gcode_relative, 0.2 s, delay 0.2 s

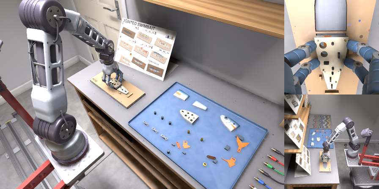R 726 159 44, 0 0 -100, 100 2 0, 51, tips 18 -33 147, 18 34 146, -18 30 146, -18 -31 146. Base. Camera 290 -616 806, 44 54 -72, 70 -71 -9

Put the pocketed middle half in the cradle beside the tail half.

G91 G1 X0.0 Y0.1 Z-2.6 A0.0 B0.0 C0.0 S36.0
